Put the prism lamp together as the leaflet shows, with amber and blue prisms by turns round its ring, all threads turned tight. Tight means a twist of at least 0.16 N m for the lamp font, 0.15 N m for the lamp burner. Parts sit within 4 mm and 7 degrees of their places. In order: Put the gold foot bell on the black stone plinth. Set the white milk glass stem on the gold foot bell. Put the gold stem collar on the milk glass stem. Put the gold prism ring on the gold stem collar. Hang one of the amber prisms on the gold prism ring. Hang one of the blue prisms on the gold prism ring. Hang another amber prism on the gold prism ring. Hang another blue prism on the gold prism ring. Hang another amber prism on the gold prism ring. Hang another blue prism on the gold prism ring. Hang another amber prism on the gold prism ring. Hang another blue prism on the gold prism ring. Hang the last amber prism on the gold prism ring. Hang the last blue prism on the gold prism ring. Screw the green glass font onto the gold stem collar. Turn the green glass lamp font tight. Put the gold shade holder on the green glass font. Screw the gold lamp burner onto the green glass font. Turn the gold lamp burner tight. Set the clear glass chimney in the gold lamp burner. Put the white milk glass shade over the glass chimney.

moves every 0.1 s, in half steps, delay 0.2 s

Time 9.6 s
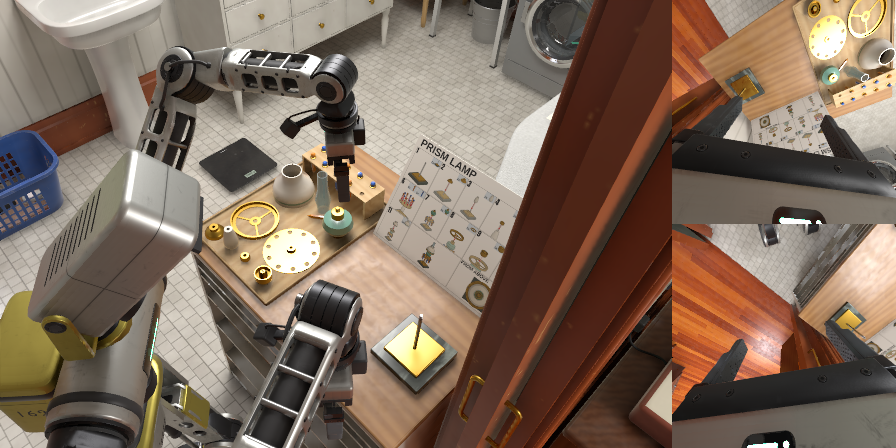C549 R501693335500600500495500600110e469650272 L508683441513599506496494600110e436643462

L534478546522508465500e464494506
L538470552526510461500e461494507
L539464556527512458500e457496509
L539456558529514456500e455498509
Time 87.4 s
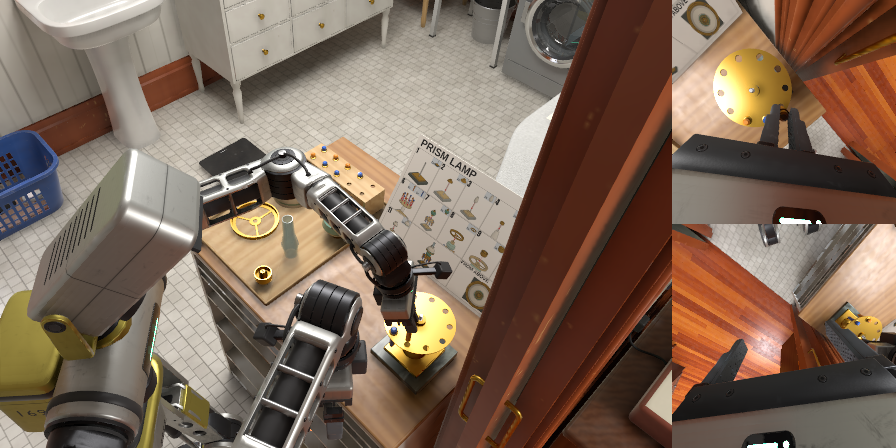C549 R501693335500600500495500600110e469650271 L540735388530595494480500402013e479691448

L500554500
L500562500
L500558500
L500544500
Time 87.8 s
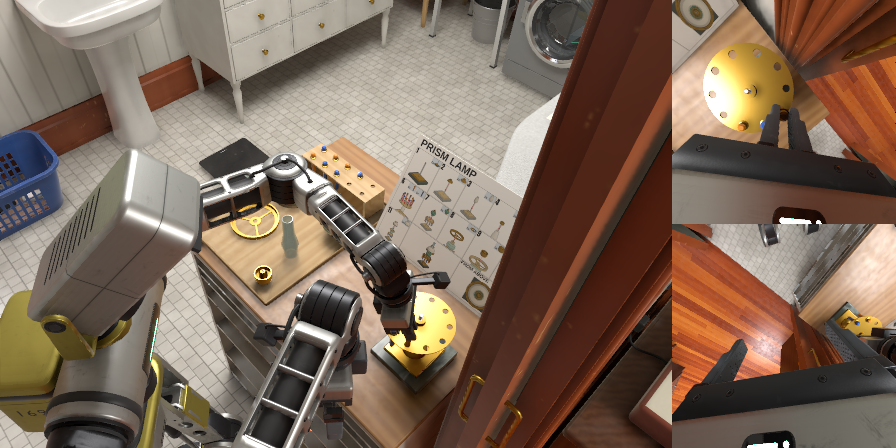C549 R501693335500600500495500600110e469650271 L540745388530595494480500402013e479696448

L498528500
L500514500
L500506500500502500512
L500502500
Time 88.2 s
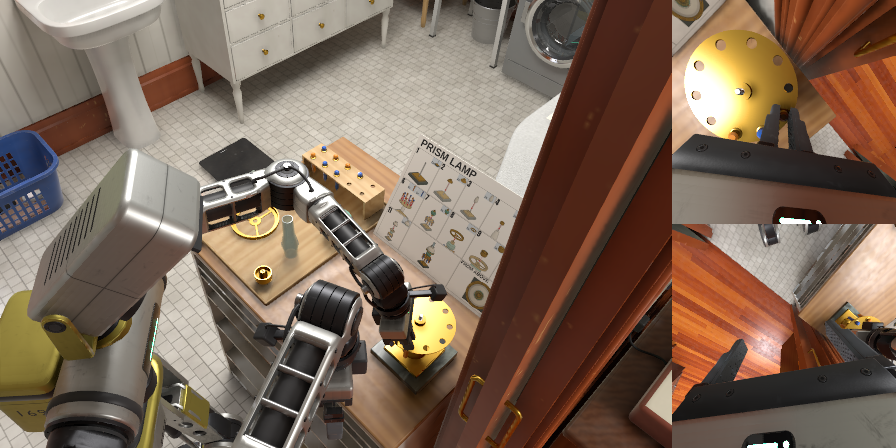C549 R501693335500600500495500600110e469650271 L540752388530595494480500402013e478699448

hold
hold
L500496500
L500482500
L499468506500498500500
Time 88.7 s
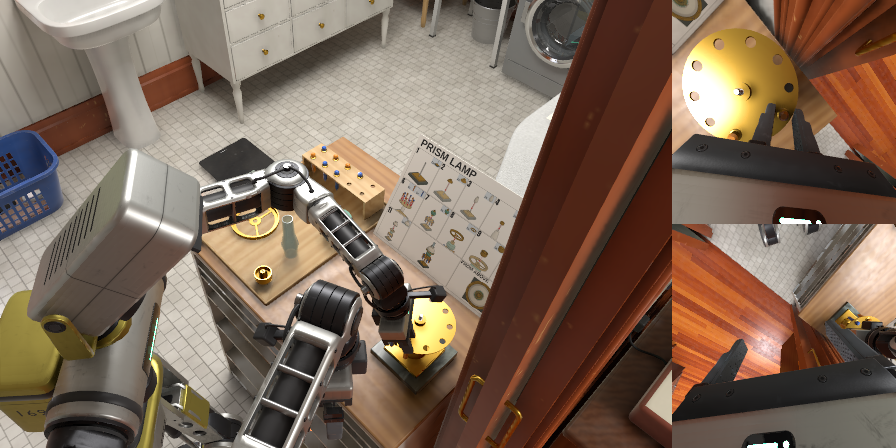C549 R501693335500600500495500600110e469650271 L540752388530595494479500402025e478699448

L495466541500496498500
L490470582500492496500
L485484615499490494500e445486581
L483500627499490494503
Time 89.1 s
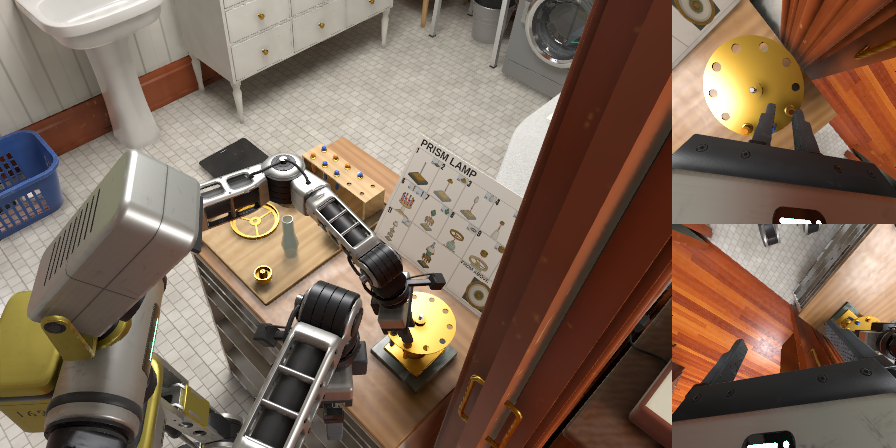C549 R501693335500600500495500600110e469650271 L538745399533594495483500401025e475696455

L481510631499488494500
L482512633501488494500
L482514633501488494500
L481514631501490494500
